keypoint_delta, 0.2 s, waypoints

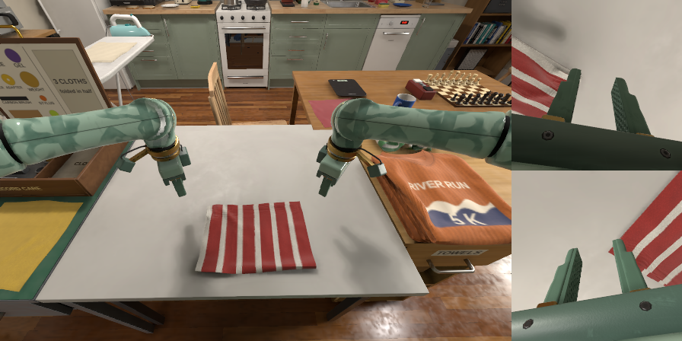R 193 432 358, -1 100 1, -62 0 -78, 35. L -205 431 360, -1 100 1, -42 -2 91, 35. Base. Head 0 46. Camera 1305, 0 72 70, 100 0 0

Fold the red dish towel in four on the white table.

R509491479504499493496499501 L489492484497500496503499499 B500501500
